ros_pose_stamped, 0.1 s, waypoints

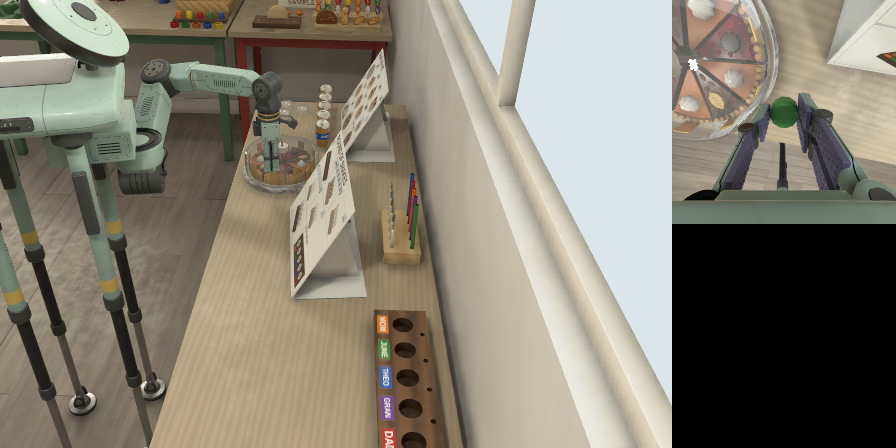R 593 124 125, 0 0 -100, -3 -100 0, 32. Base. Camera 369 -1531 1045, 21 80 -57, 97 -24 2
pose: {position: {x: 0.5929, y: 0.1239, z: 0.1253}, orientation: {x: 1.000, y: -0.013, z: -0.002, w: 0.001}}
gripper: {position: 0.0318}
base: {forward: 0.0000, left: 0.0000, turn_left: 0.000}

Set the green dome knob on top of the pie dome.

pose: {position: {x: 0.6050, y: 0.1519, z: 0.1403}, orientation: {x: 0.950, y: 0.313, z: 0.003, w: 0.001}}
gripper: {position: 0.0228}
base: {forward: 0.0001, left: 0.0000, turn_left: 0.000}
